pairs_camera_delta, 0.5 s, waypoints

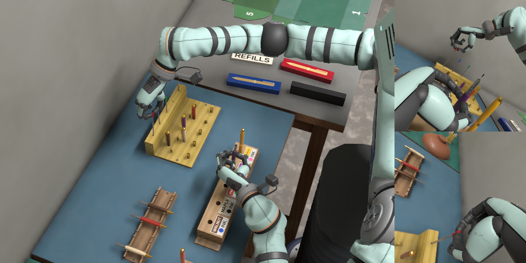R -115 -39 1315, 1 62 79, -78 49 -38, 0, tips 15 30 90, 16 44 92, 6 37 55. L 90 51 1285, 19 -69 70, 98 16 -12, 1, tips 15 -29 90, 16 -47 91, 5 -37 54. Base. Camera 1999, 0 -62 -78

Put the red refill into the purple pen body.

R: position x=+58 y=-31 z=-70 rotation rx=+0.1 ry=+0.8 rz=+0.2 grip=+1 thumb thumb_x=+0 thumb_y=+4 thumb_z=-1 index index_x=+1 index_y=-3 index_z=-2 middle middle_x=+0 middle_y=+1 middle_z=-1 | L: position x=+0 y=+0 z=+0 grip=-1 thumb thumb_x=+0 thumb_y=-3 thumb_z=-2 index index_x=+0 index_y=+3 index_z=-1 middle middle_x=+0 middle_y=+0 middle_z=+0 | base forward=+0 left=+0 turn_left=+0.0
